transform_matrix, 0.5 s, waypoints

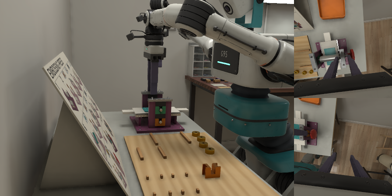R 314 -326 991, 0 0 -100, 1 -100 0, 60. L 381 -96 916, 0 0 -100, 2 -100 0, 38. Base. Camera 602 976 1122, -18 -96 -21, -98 18 2
right matrix: 1.000 0.009 -0.004 0.314 0.009 -1.000 0.004 -0.326 -0.004 -0.004 -1.000 0.991; gripper: 0.060
left matrix: 1.000 0.018 0.001 0.381 0.018 -1.000 -0.001 -0.096 0.001 0.001 -1.000 0.916; gripper: 0.038
base: 0.000 0.000 0.000

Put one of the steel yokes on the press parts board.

left matrix: 1.000 0.017 0.000 0.381 0.017 -1.000 -0.001 -0.096 0.000 0.001 -1.000 0.916; gripper: 0.000
